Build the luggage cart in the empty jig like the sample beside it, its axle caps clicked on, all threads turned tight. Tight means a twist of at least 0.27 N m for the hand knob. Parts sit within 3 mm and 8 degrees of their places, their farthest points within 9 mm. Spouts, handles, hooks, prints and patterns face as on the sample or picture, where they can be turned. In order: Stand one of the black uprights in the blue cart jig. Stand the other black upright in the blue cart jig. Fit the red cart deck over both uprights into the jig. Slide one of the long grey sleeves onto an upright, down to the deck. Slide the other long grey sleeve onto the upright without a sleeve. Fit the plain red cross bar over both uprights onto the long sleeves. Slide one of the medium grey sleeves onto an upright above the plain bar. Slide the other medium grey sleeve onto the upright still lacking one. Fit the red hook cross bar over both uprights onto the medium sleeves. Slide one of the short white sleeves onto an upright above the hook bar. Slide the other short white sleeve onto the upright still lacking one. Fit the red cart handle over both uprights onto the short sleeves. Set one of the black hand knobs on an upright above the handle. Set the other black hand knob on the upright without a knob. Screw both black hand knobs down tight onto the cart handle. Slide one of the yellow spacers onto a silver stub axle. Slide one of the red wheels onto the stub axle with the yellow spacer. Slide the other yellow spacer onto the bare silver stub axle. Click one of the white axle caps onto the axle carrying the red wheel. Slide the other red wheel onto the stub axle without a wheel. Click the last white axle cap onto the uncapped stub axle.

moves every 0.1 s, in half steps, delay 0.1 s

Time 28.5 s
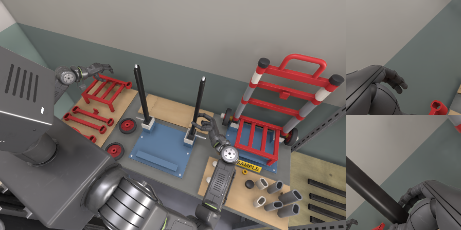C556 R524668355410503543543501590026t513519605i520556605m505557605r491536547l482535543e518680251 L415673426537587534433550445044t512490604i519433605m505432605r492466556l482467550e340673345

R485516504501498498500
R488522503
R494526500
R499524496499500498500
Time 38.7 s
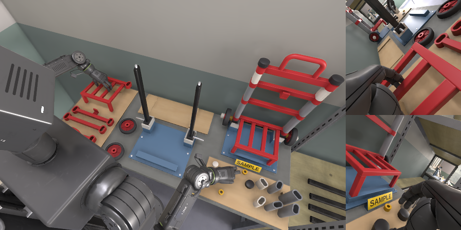C556 R558700309535590526594465499043t513511605i520567606m506567605r492534555l482533550e479689237 L400699431502600506407500537069t512501605i520420605m506420605r492466551l483466546e341643377

L529410476r500500498l500500498e483452505
L541392466
L551382458
L558376452r500499498l500499499e494458508
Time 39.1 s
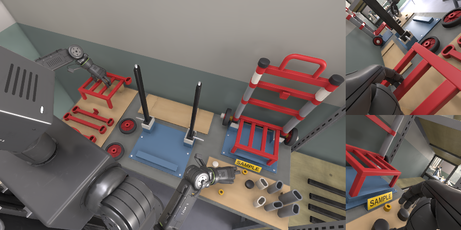C556 R558700309535590525594465499043t513511605i520567606m506567605r492534555l482533550e479689237 L404686427502600506407499537069t513501605i520420605m506420605r492466549l482466544e338636378

L561374451e502456514
L563374448e507456517
L564374446e511460518
L564374444499500498500e516458521
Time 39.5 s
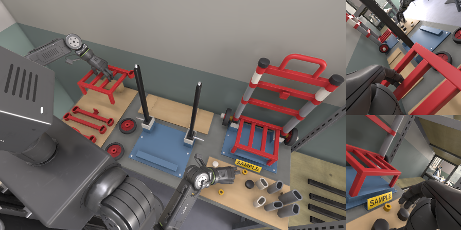C556 R558700309535590525594465499043t513511605i520567606m506567605r492534555l482533550e479689237 L413669421502600506407499537068t513501605i520420605m506420605r492465548l482466544e338631379

L561376442r499499499l500499499e521452524
L558376439501500498500e523452523
L558378437501500496500e525444524
Re500500500 L555378434e526442522
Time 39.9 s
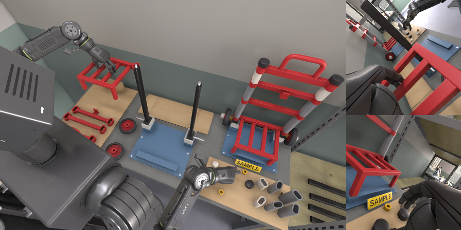C556 R558700309535590525594465499043t513511605i520567606m506567605r492534555l482533550e479689237 L423649412502600506407500537068t513501605i520420605m506420605r491465547l482465543e341623383

L553378432501500496500e530436519
L551378429501500496500e529434517
L550380425500500494500e530426513
L549380421e531418508
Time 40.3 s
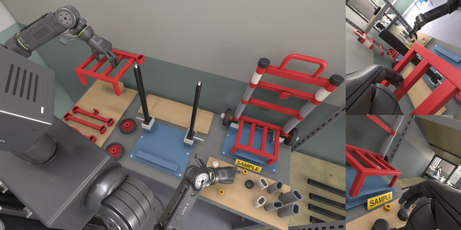C556 R558700309535590526594465499043t513511605i520567606m506567605r492534555l482533550e479689237 L432630402504600507407501537068t513501605i520420605m506420605r491464547l482465543e345614386

L549384419500502494500e534412503
L553388418e540416504
L562396413501500496500e548414502
L569406409501500496500e563416502
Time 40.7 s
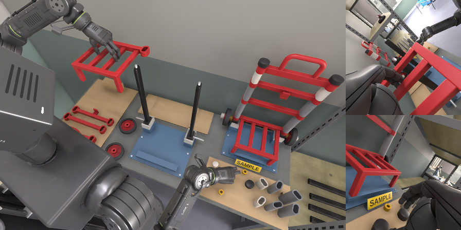C556 R558700309535590526594465499043t513511605i520567606m506567605r492534555l482533550e479689237 L441610388507599507407504538068t513501605i520420605m506420605r491464547l482465543e353597387

L581420406e571420502
L588436402501500498500e583426501
L599454404502500499500e595430500
L605472404502500501500e604436495
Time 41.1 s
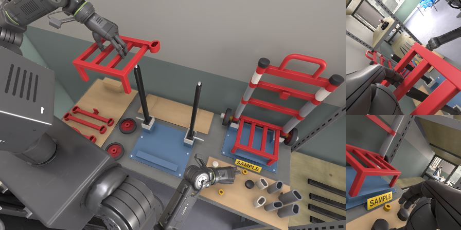C556 R558700309534590526594465499043t513511605i520567606m506567605r492534555l482533550e479689238 L454598374508599508407504537068t513501605i520420605m506420605r491464547l482465543e365585388

L612488406501500502500e611440491
L614502406501500504500e616446486
L611512411e615454480
L602520417501500502500e613470481
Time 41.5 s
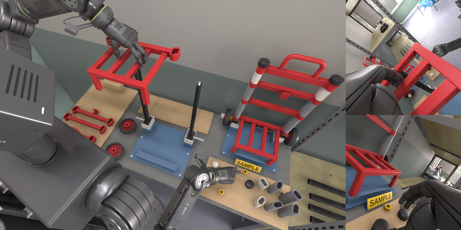C556 R559700309534590526594465499043t513511605i520567606m506567605r492534555l482533550e479689238 L472596359506599509407502537068t513501605i520420605m506420605r491464547l482465543e384575386

L585530432501500502500
L565538448
L541540466
L520536482
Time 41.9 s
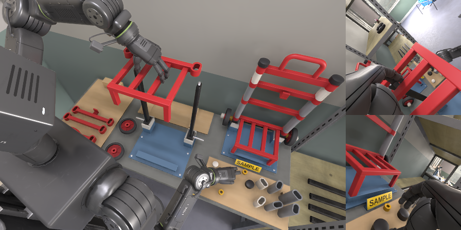C556 R559700309534590526594465499043t513511605i520567606m506567605r492534555l482533550e479689237 L485600349503600509407500537068t513501605i520420605m506420605r491464547l482465543e396573383

L504528493
hold
hold
hold
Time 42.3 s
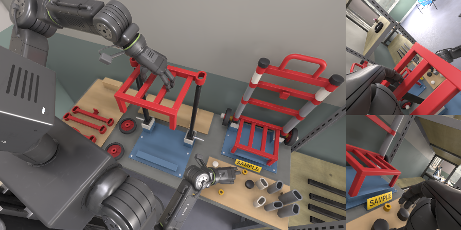C556 R559700309534590526594465499043t513511605i520567606m506567605r492534555l482533550e479689237 L488606347504600509407500537068t513501605i520420605m506420605r491464547l482465543e398574384

hold
L498496499
hold
L496496501
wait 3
L496504499504500499500
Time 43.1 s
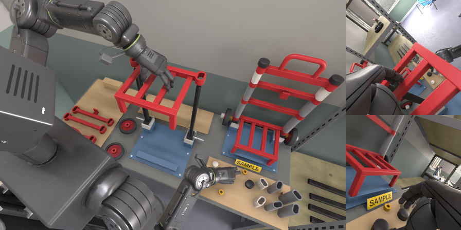C556 R559700309534590526594465499043t513511605i520567606m506567605r492534555l482533550e479689237 L488606347504599509407500537068t513501605i520420605m506420605r491464547l482465543e398574384

L493512498507500496500
L493514498
L495512497
L496512499
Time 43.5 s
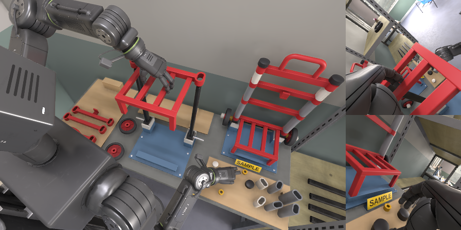C556 R559700309534590526594465499043t513511605i520567606m506567605r492534555l482533550e479689237 L487608347506599512407501537068t513501605i520420605m506420605r491464547l482465543e398574384

L498516499
L498518499
L498518499
L498516499
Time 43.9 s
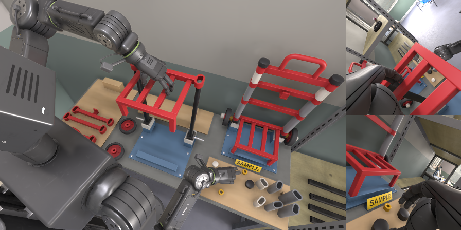C556 R559700309534590526594465499043t513511605i520567606m506567605r492534555l482533550e479689237 L487612347506599512407501537068t513501605i520420605m506420605r491464547l482465543e397576385

L498514499
hold
Lt501470499i499518501m499516499r500499500
hold
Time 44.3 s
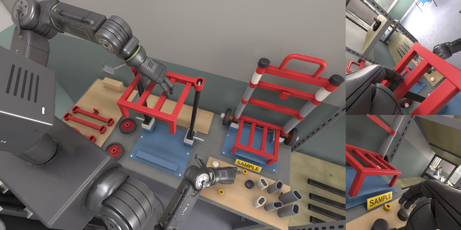C556 R559700309534590526594465499043t513511605i520567606m506567605r492534555l482533550e479689237 L488614348506599512407501537069t513501605i520420605m505420605r491464547l482465543e398576386

hold
hold
hold
L498508499e499498498
L498524499e501502502
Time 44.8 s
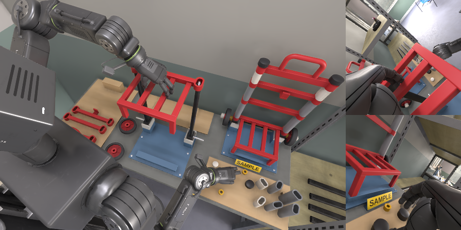C556 R559700309534590526594465499043t513511605i520567606m506567605r492534555l482533550e479689237 L488614348506599512407501537069t513502605i520421606m505421606r491464547l482464543e398576386

L498550499e502510506
L496572499
L496594499
L496606499
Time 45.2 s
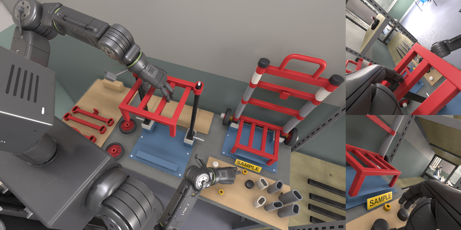C556 R559700309534590526594465499043t513511605i520567606m506567605r492534555l482533550e479689237 L488622348506599512407501537069t512502605i520421606m505421606r491464547l482464543e398579387

L498616499e519536516
L497618497
L497618497
L495618497
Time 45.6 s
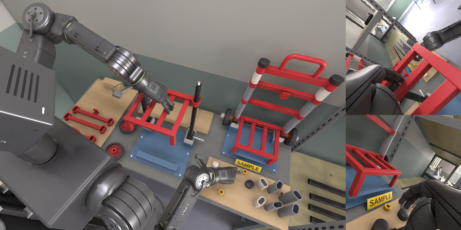C556 R559700309534590526594465499043t513511605i520567606m506567605r492534555l482533550e479689237 L488641348506599512407501537069t512502605i520421606m505421606r491464547l482464543e401585390

L496618499
L495618497501500502500e531562515
L497618497e531570515
L497616497e528578513
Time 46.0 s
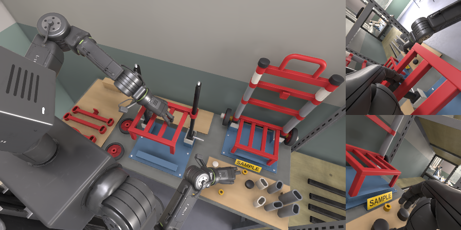C556 R559700309534590526594465499043t513511605i520567606m506567605r492534555l482533550e479689237 L487661348505599512407500537069t512502605i520421606m505421606r491464547l482464543e406595392

L498616499e524588512
L498616499e521594509
L496612499e516588506
L496604499
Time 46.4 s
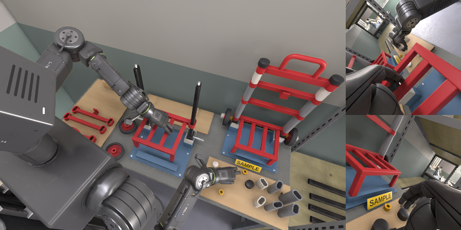C556 R559700309534590526594465499043t513511605i520567606m506567605r492534555l482533550e479690237 L488680348505599512407500537069t512502605i521421606m505421606r491464547l482464543e410610394

L497586497
L498568499
L498546499
L498530499
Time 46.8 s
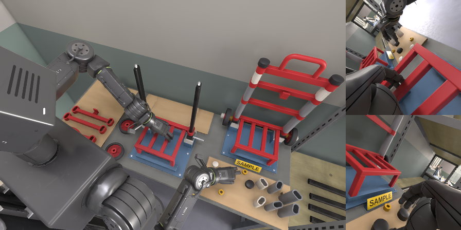C556 R559700309534590526594465499043t513511605i520567606m506567605r492534555l482533550e479690237 L487695347505599512407500537069t512502605i521421606m505421606r491464547l482464543e411621394

L498516499
L498506499
hold
hold
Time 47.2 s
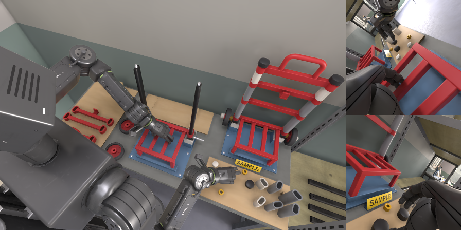C556 R559700309534590526594465499043t513511605i520567606m506567605r492534555l482533550e479690237 L487698347505599512407500537069t512502605i520421606m505421606r491464547l482464543e411623394

Lt500477500i499513500m500512499
L498498499t500492501i500504500m500504500
L498496499t500501500i500499500m500499500
Lt500501500m500499500
Lt500501500i500498500m500498500
L498496499t500502500i500498500m500498500
Lt500505499i500495500m500493500r500501501l500501501
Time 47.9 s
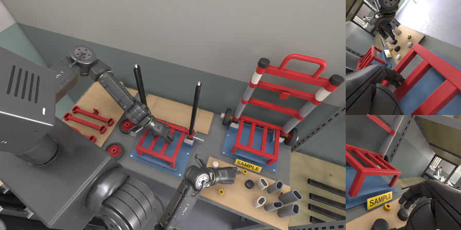C556 R559700309534590526594465499043t513511605i520567606m506567605r492534555l482533550e479690237 L487697347505599512407500537073t512505604i520419606m505419606r491464547l482464543e411623394

Li500494499m500493500r500500503l500500502
Lr500501504l500501503
Ll501502505
L498498499r500503504
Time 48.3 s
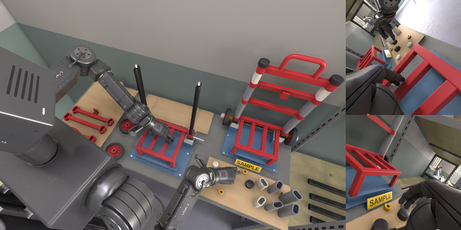C556 R559700309534590526594465499043t513511605i520567606m506567605r492534555l482533550e479690237 L487697347505599512407500537081t512509603i520414605m505411606r491465550l481465545e411622394

L498488499i500497499r500501504l500500502
L497474497502502499500r500501503l500500501
L492452494l500500501
L486434493r500500501l501501502e487446506
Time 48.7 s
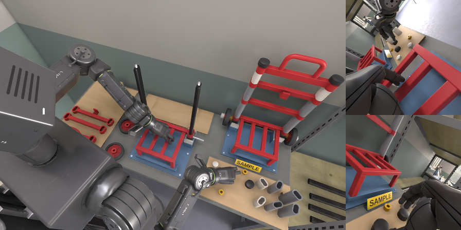C556 R559700309534590526594465499043t513511605i520567606m506567605r492534555l482533550e479690237 L487695347505599513407500538081t512510603i520413605m505411606r491466555l482467549e411620394

L467430500498496501500e469446508
L445438512496492501500e445450512
L416464528494486502500e408472520
L393488541492482502500e381494519
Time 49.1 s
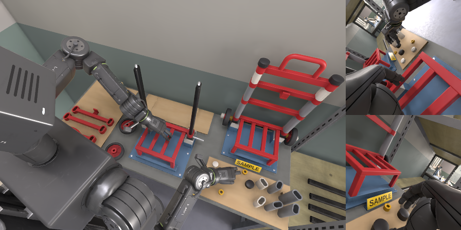C556 R559700309534590526594465499043t513511605i520567606m506567605r492534555l482533550e479689237 L482685348505599512407500536081t512510603i520413605m505411606r491466555l482467550e403612396

L377514551492478502500e361512514
L373528558491478504500
L373536567491474506500
L379538575491468506500
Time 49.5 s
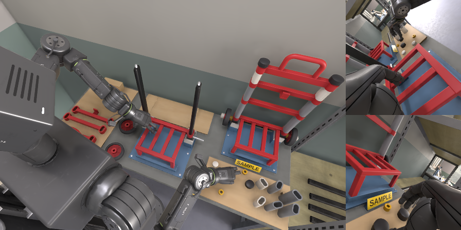C556 R559700309534590526594465499043t513511605i520567606m506567605r492534555l482533550e479689237 L463686356503600508403500525081t512510603i520413605m505411606r491466555l482467550e380614398

L389534587491462506500
L401528596492456508500e366516463
L419518602492452508500e392512460
L437510606494450510500
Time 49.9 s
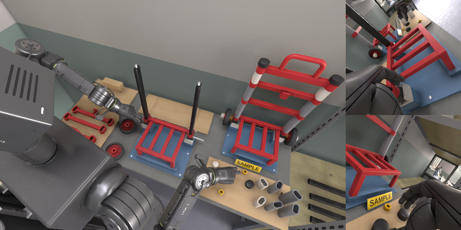C556 R558700309534590526594465499043t513511605i520567606m506567605r492534555l482533550e479689237 L446692370498600503400498504081t512510603i520413605m505411606r491466555l482467550e357617392

L453504605496450509500
L464502607496450509500
L470502605497450505500
L472504605497448503500
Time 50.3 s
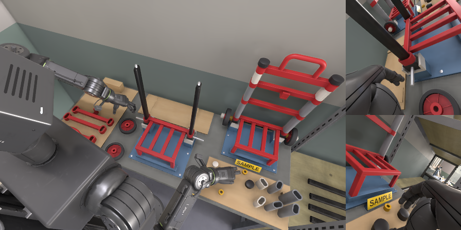C556 R558700309534590526594465499043t513511605i520567606m506567605r492534555l482533550e479689238 L438693387493600498403493477081t512510603i520413605m505411606r491466555l482467550e350617389

L470510607498448499500
L468518606499448496500
L465526602500452492500
L465532596501454489500
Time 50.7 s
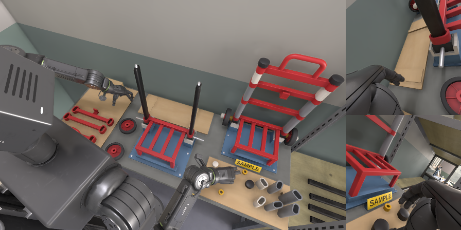C556 R558700309534590526594465499043t513511605i520567606m506567605r492534555l482533550e479689238 L433695404495600494414493450081t512510603i520413605m505411606r491466555l482467550e347618387

L469532585501460487500e495512497
L473530571503466489500
L481522553504476491500
L485516537502482493500
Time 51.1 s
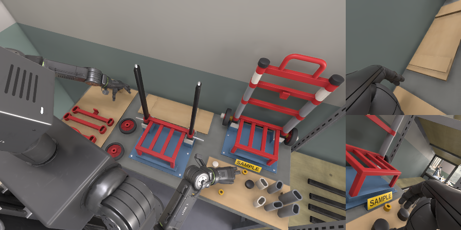C556 R558700309534590526594465499043t513511605i520567606m506567605r492534555l482533550e479689237 L429699416502600494425497434081t512510603i520413605m505411606r491466555l482467550e346620387

L491508521
hold
hold
hold
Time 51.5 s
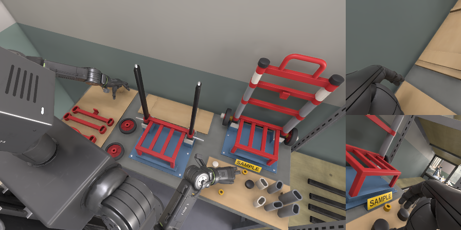C556 R558700309534590526594465499043t513511605i520567606m506567605r492534555l482533550e479690238 L427702421505600495430500428081t512510603i520413605m505411606r491466555l482467550e346621387

hold
hold
L501498498
L503498497
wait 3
